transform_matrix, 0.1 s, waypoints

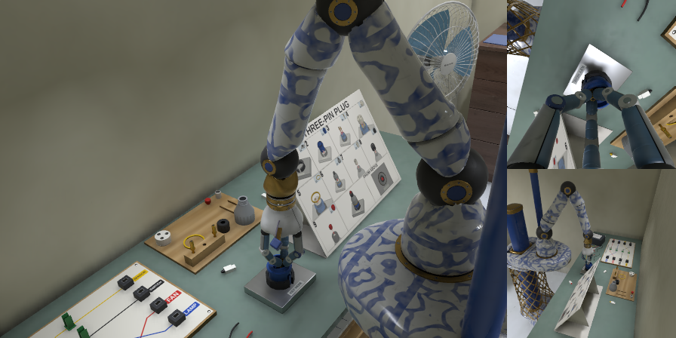R 353 103 90, 1 2 -100, 100 0 1, 4, tips 0 -8 146, 10 6 146, -9 6 147. Base. Camera -148 714 795, 58 -63 -51, -76 -64 -8
matrix: -0.001 1.000 0.014 0.353 1.000 0.000 0.015 0.103 0.015 0.014 -1.000 0.090; gripper: 0.004; thumb: 0.000 -0.008 0.146; index: 0.010 0.006 0.146; middle: -0.009 0.006 0.147
base: 0.000 0.000 0.000

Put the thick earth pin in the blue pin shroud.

matrix: -0.001 1.000 0.015 0.353 1.000 0.001 0.015 0.103 0.015 0.015 -1.000 0.090; gripper: 0.000; thumb: 0.000 -0.003 0.144; index: 0.002 0.003 0.143; middle: -0.002 0.000 0.143
